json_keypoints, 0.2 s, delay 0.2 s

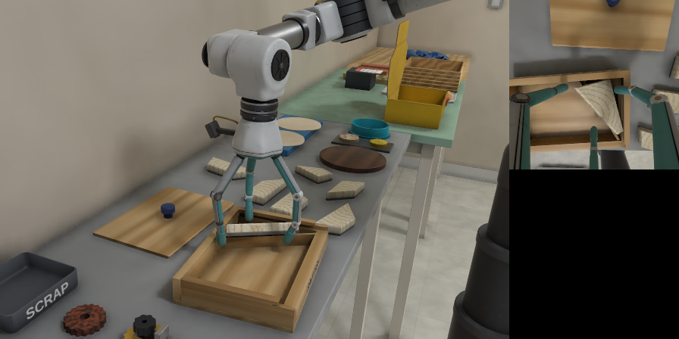R 415 125 43, 0 0 -100, -45 -89 -1, 106, tips 0 -65 199, 46 26 199, -53 30 200. Base. Camera 97 818 463, 39 -84 -37, -90 -43 4
{"arm": {"points": [415.1, 124.2, 163.0, 444.0, 181.0, 43.3, 386.8, 68.4, 42.7], "thumb": [0.0, -64.7, 199.4], "index": [45.7, 25.8, 199.3], "middle": [-53.5, 30.3, 199.7]}, "base": [0.0, 0.0, 0.000]}

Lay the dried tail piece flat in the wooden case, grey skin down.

{"arm": {"points": [415.2, 124.0, 163.0, 440.1, 172.8, 43.3, 391.1, 76.3, 42.7], "thumb": [0.0, -54.4, 199.4], "index": [39.1, 23.1, 199.3], "middle": [-44.7, 25.6, 199.6]}}
